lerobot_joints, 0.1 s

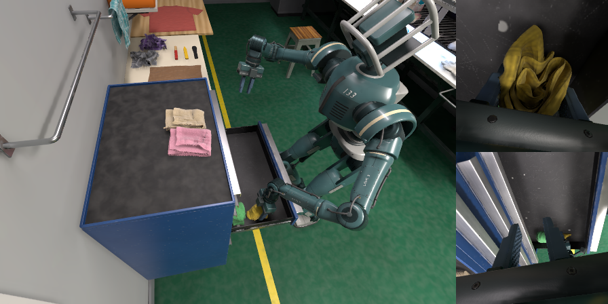R joints 60 54 -38 119 84 -102 -37, 435 -221 962, 24 25 -94, -97 1 -25, 30. L joints 46 46 -85 95 40 -64 62, 435 238 592, 24 8 -97, -1 100 8, 58. Torso joints 304. Base. Camera 712 651 1639, -15 -60 -79, -98 19 4
{"right_j1.pos": 60.4, "right_j2.pos": 53.9, "right_j3.pos": -37.5, "right_j4.pos": 118.6, "right_j5.pos": 83.6, "right_j6.pos": -101.9, "right_j7.pos": -36.7, "right_grip.pos": 27, "left_j1.pos": 46.2, "left_j2.pos": 45.6, "left_j3.pos": -85.5, "left_j4.pos": 95.4, "left_j5.pos": 39.6, "left_j6.pos": -63.9, "left_j7.pos": 62.0, "left_grip.pos": 53, "t1.pos": 303.8, "forward.pos": 0.0, "left.pos": 0.0, "turn_left.pos": 0.0}

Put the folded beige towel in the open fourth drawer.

{"right_j1.pos": 60.4, "right_j2.pos": 53.9, "right_j3.pos": -37.5, "right_j4.pos": 118.6, "right_j5.pos": 83.6, "right_j6.pos": -101.9, "right_j7.pos": -36.7, "right_grip.pos": 27, "left_j1.pos": 46.1, "left_j2.pos": 45.4, "left_j3.pos": -85.3, "left_j4.pos": 95.4, "left_j5.pos": 39.7, "left_j6.pos": -63.7, "left_j7.pos": 62.1, "left_grip.pos": 56, "t1.pos": 303.8, "forward.pos": 0.0, "left.pos": 0.0, "turn_left.pos": 0.0}
